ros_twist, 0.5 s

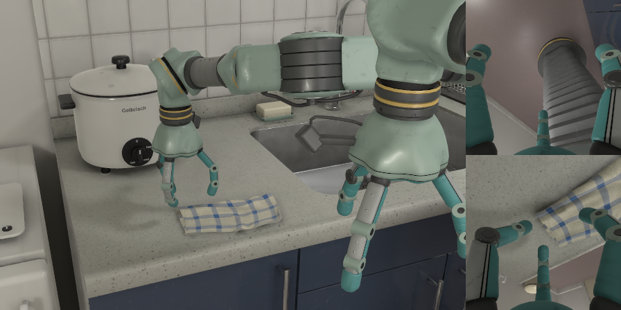R 546 -520 903, 0 0 -100, -36 93 0, 62, tips 0 -26 146, 53 30 147, -26 15 147. L 452 -22 1075, 0 0 -100, 0 -100 0, 142, tips 0 82 147, 71 -41 147, -71 -41 147. Camera 784 371 1398, -33 -85 -41, -93 37 0

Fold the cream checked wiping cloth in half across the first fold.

right_twist: {linear: {x: 0.002, y: 0.012, z: -0.001}, angular: {x: 0.00, y: 0.00, z: -1.26}}
right_gripper: {position: 0.046}
right_thumb: {thumb_x: 0.000, thumb_y: 0.000, thumb_z: 0.000}
right_index: {index_x: -0.030, index_y: -0.018, index_z: 0.000}
right_middle: {middle_x: 0.003, middle_y: -0.002, middle_z: 0.000}
left_twist: {linear: {x: 0.000, y: 0.000, z: 0.000}, angular: {x: 0.00, y: 0.00, z: 0.00}}
left_gripper: {position: 0.142}
left_thumb: {thumb_x: 0.000, thumb_y: 0.000, thumb_z: 0.000}
left_index: {index_x: 0.000, index_y: 0.000, index_z: 0.000}
left_middle: {middle_x: 0.000, middle_y: 0.000, middle_z: 0.000}
